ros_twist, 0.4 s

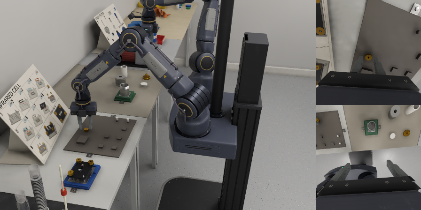R 329 -175 314, 0 0 -100, 0 -100 0, 110. L 549 164 31, 0 0 -100, -98 -22 0, 33. Base. Camera -25 1389 900, 17 -85 -50, -98 -20 1

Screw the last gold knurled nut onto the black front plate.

right_twist: {linear: {x: 0.000, y: 0.000, z: 0.000}, angular: {x: 0.00, y: 0.00, z: 0.00}}
right_gripper: {position: 0.110}
left_twist: {linear: {x: 0.000, y: 0.000, z: -0.032}, angular: {x: 0.00, y: 0.00, z: 0.00}}
left_gripper: {position: 0.033}
cmd_vel: {linear: {x: 0.000, y: 0.000}, angular: {z: 0.000}}
